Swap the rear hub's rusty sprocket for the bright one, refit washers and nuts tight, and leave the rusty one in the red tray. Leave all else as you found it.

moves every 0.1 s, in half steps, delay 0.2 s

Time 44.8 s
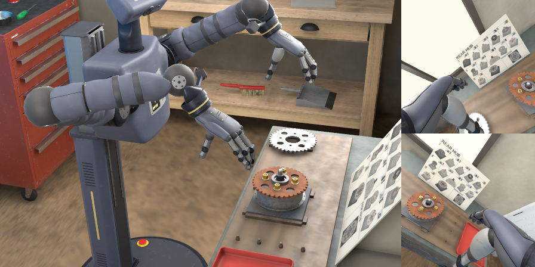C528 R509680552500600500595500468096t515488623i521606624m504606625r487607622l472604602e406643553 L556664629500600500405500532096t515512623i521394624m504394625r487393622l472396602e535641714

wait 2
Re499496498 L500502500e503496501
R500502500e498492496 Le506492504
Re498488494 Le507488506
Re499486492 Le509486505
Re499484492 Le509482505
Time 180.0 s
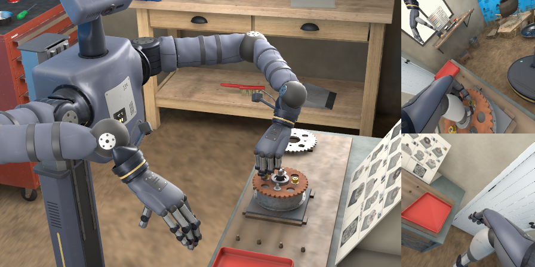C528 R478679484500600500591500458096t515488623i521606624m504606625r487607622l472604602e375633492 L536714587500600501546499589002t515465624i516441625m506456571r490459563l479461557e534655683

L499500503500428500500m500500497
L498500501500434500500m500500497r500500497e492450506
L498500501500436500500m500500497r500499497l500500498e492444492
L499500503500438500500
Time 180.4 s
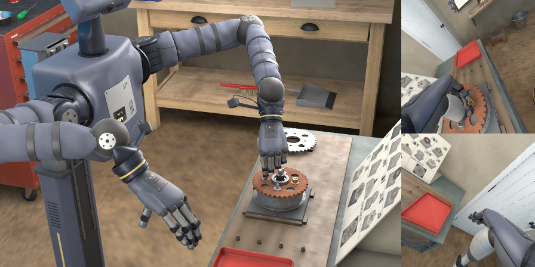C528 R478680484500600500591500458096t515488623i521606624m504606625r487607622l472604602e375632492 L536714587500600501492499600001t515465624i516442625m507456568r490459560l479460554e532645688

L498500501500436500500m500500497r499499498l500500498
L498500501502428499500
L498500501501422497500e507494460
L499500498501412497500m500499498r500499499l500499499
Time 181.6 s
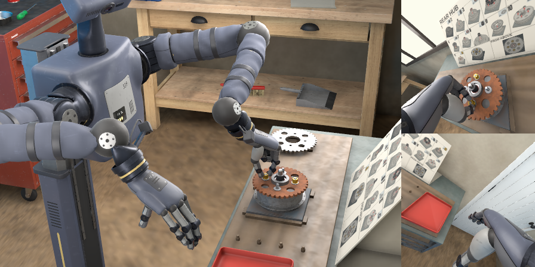C528 R478680484500600500591500458096t515488623i521606624m504606625r487607622l472604602e375632492 L536713587500600499419499442002t514465624i516442625m507455563r490458557l478459551e532641649

L498500501503396501500e477488440
L498500501503412501500e478484453
L497500499503432501500e471462456
L500500500500454500500e463442459
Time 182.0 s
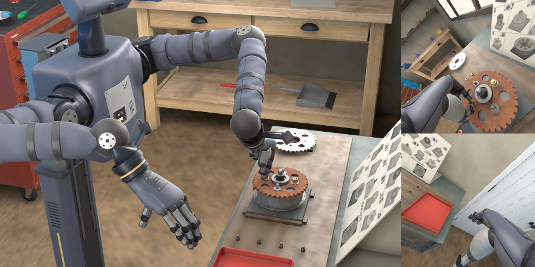C528 R478680484500600500591500458096t515488623i521606624m504606625r487607622l472604602e375633492 L536713587500600500470500405002t515465624i516442625m507455563r490458557l478459551e527639637

L500500500500478500500
hold
hold
L502498499t502490497i502510497r500499499l500499500
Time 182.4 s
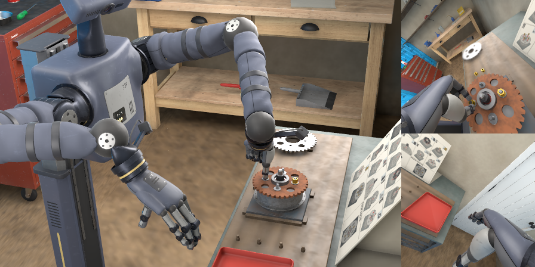C528 R478679484500600500591500458096t515488623i521606624m504606625r487607622l472604602e375632492 L536713587500600500491500400002t515465624i516442625m507455563r490458557l478459551e522632631

L500494500500504500500t501496499i501504499r500500499
L500494500499526498500t500501500i500499500r500501500l500501500e494482502
L500496500500552500500t500502500i500498500r500500501l500501500
L500498500500576500500t500504500i499497500
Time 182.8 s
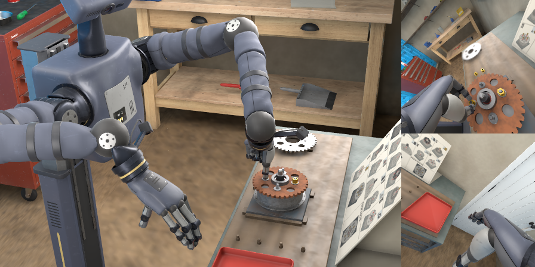C528 R478680484500600500591500458096t515488623i521606624m504606625r487607622l472604602e375632492 L536713587500600500477500403003t515466624i516440626m507455563r490458556l478459551e522630632

L500500500500594500500e516490543
L500500500500602500500t500502500e532512565
L501500502498602501500i500498500m500500502r500501502l501500502e535518578
L501500502498602501500r500502503
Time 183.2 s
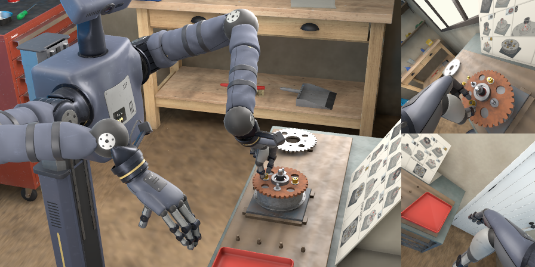C528 R478680484500600500591500458096t515488623i521606624m504606625r487607622l472604602e375633492 L536713587499600501419500441008t515469624i515438626m507455563r490457557l478460551e525628640

L500500500500602500500t500501500m500499504r500502503
L498500501499602498500m500501506r500502503l500500502
L500498500497602499500r500501503e509496594
L502500499498602501500
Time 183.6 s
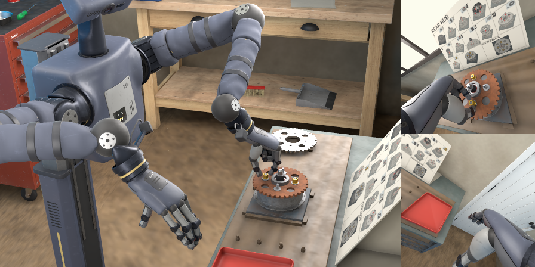C528 R478679484500600500591500458096t515488623i521606624m504606625r487607622l472604602e375633492 L536713587500600500401500514009t515470624i516437625m507455568r490460561l478460554e529628658

L503502501501602502500m500500502r500500502l500500502e500504591
L501502502500596500500
L501500502498588501500e491496556
L501500502499576503500m499500502r500500502l500500502
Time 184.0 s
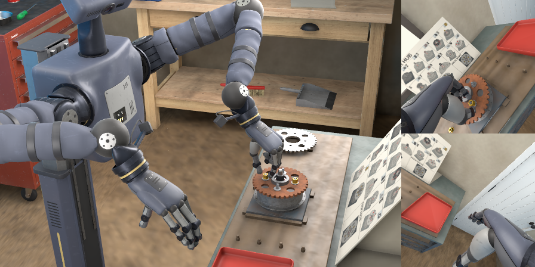C528 R478679485500600500591500458096t515488623i521606624m504606625r487607622l472604602e375633492 L535713587500600501437499577009t515470624i516437626m507456571r490460563l478460556e529629677

L504498500498562501500
L504500498498552501500e500504511
L504500498500548500500m500500502r500500501l500500501e511538521
L502500499500552500500l501501502e519574529
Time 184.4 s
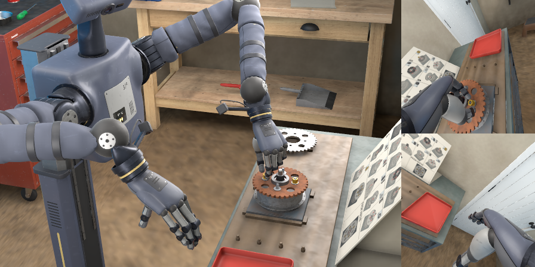C528 R478679484500600500591500458096t515488623i521606624m504606625r487607622l472604602e375632492 L536713587500600501477499597009t515470624i516436626m506456573r490460565l478460558e528627682

L501500502500558500500e520596531
L501500502498562501500e517602519
L501502502498568501500e514600498
L500502500500584500500
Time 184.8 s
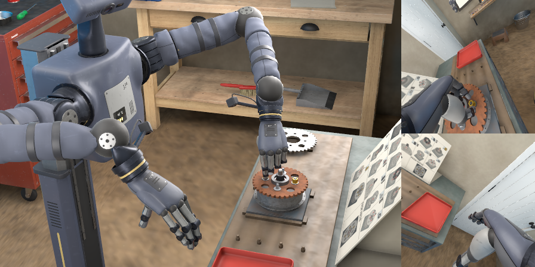C528 R478679485500600500591500458096t515488623i521606624m504606625r487607622l472604602e375633492 L536713587500600500521500598009t515470624i516436626m506456574r490460566l479461559e532646687

L500500500500594500500
L499500498500586500500
L499500498500570500500
L499500498500550500500
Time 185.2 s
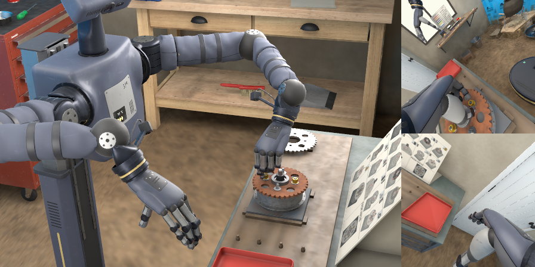C528 R478680484500600500591500458096t515488623i521606624m504606625r487607622l472604602e375632492 L536713587499600500575500567009t515470624i516436626m506456574r490460566l479461560e535659677

L500500500500530500500
hold
L500498500501504497500
hold
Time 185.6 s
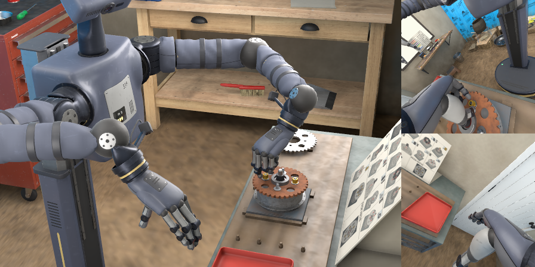C528 R478679484500600500591500458096t515488623i521606624m504606625r487607622l472604602e375632492 L536713587499600500586501551009t515470624i516436626m506456574r490460566l479461560e535660671

L500500500500500500500
Lt500497501i500505500
L501504502500498500500
L500506500t500496500i501506500
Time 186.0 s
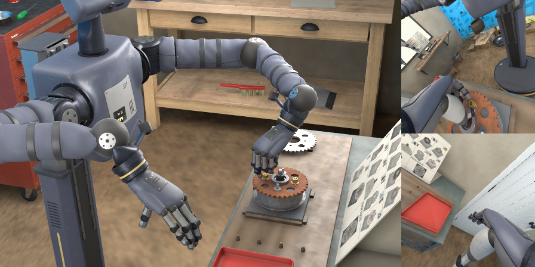C528 R478679484500600500591500458096t515488623i521606624m504606625r487607622l472604602e375632492 L536713587500600500586500551007t515469624i516439626m506456574r490460566l479461560e535660670

Lt500495500i501506500
L500502500500492500500t500498499i500502499e500492506
L500500500500468500500t500493498i500507497m500500499l500500499e499486529
L503500501500442500500t501487496i502511495m500500497r500500497l500500497
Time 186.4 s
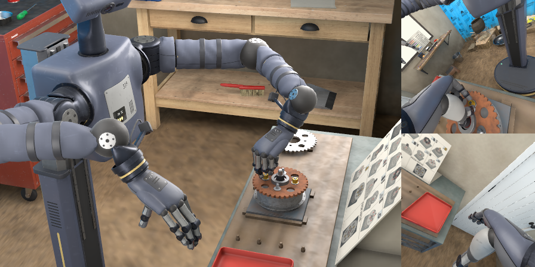C528 R478680484500600500591500458096t515488623i521606624m504606625r487607622l472604602e375632492 L536713587500600500585500553004t515467625i516442626m506456574r490460566l479461560e535660671

L503500501500416500500t501484495i502514495
L501500502499404498500m500500497r500500497e489462566
L501500502497412499500t501487496i502514495m500500497r500500497l501499498
L500500500498424501500m500500497l501499498e489448531
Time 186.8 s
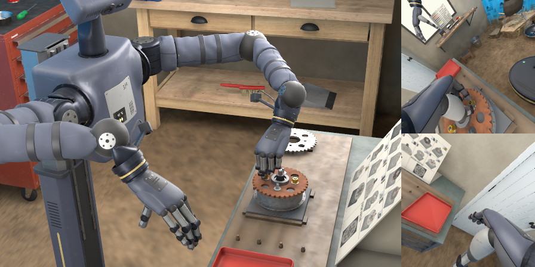C528 R478679485500600500591500458096t515488623i521606624m504606625r487607622l472604602e375633492 L536714587500600501535499594001t515465624i516442625m506456571r490460563l479461557e533655684

L501500502500428500500m500500497r500500497l501499498
L501500502500434500500m500500497r500500497l500500498
L499500503500438500500e492452492
L499500503500438500500m500500497r500499498l500500498
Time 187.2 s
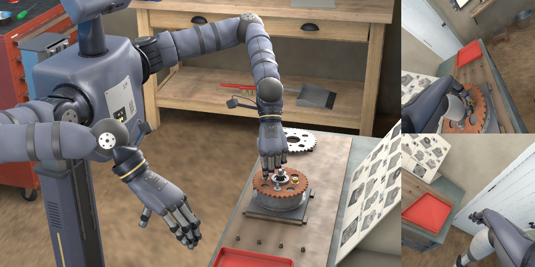C528 R478680484500600500591500458096t515488623i521606624m504606625r487607622l472604602e375632492 L536714587500600500490500600002t515465624i516442625m506456568r491460560l479460554e531644688

L498500501500434500500
L500500500500426500500
R501498502 L500500500500418500500t502487496m500500497r499499499l500499499e509500455
L500500500502408499500
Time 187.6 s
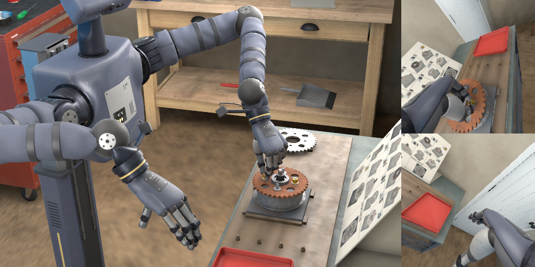C528 R478680484500600500591500458096t515488623i521606624m504606625r487607622l472604602e375633492 L536714587499600500444500583001t515465624i516442625m506456565r491460558l479460552e531640684

L500500500502398499500e509496414
L499500498502394499500r500499499l500499499
L499500498502392499500e499504396
R500500500 L500500500503392501500
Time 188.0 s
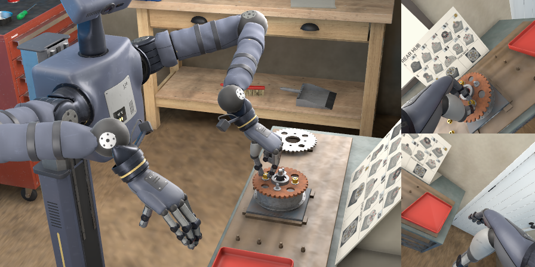C528 R478679484500600500591500458096t515488623i521606624m504606625r487607622l472604602e375632492 L536713587500600500403500524002t515465624i516442625m506455563r490459557l478458552e533640668

L498502501503392501500m500499500r500498499e491518406
R500500500 L498502501503392501500e483498414
L498500501501392502500e481498423
L498500501503394501500e480496437
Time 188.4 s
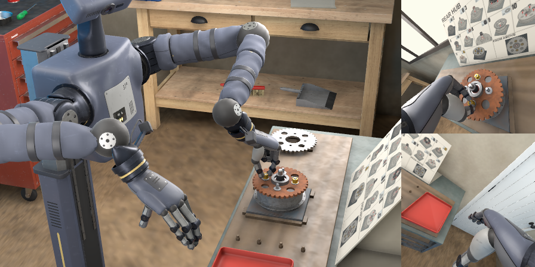C528 R478679484500600500591500458096t515488623i521606624m504606625r487607622l472604602e375632492 L536713587500600500415500447002t515466624i516443625m506455563r490457556l478458551e531641648

L497502499503398501500e477490440
L497500499501416502500e479482455
L497502499501436502500e467452458
L497500499500460500500e463442459
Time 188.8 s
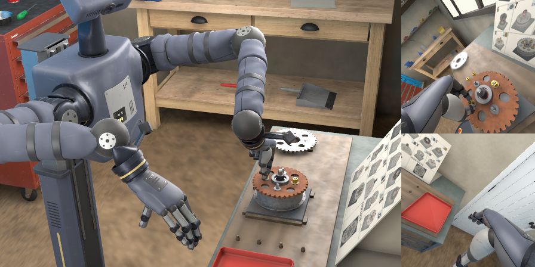C528 R478679484500600500591500458096t515488623i521606624m504606625r487607622l472604602e375632492 L536713587500600500472500404002t515465624i516442625m506455563r490457556l478458551e527639636

L499498498500484500500
L500500500498496501500t502489496i502511496
Lt502488496i502512496
hold
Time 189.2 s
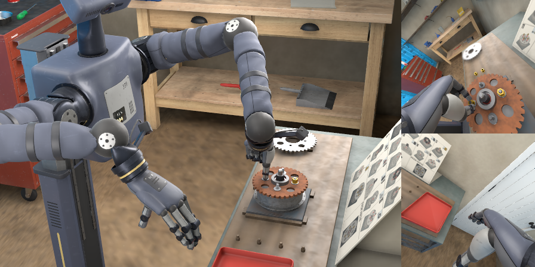C528 R478680484500600500591500458096t515488623i521606624m504606625r487607622l472604602e375632492 L536713587500600500491500400002t515465624i516442625m506455563r490457556l478458551e522632631

L500498500t501494498i501506498
L500496500t500499500i500499500
L500494500500516500500t500501500i500498500
L500496500500540500500t500503500i500497500e493478505
L500498500500568500500t500504500i499497500
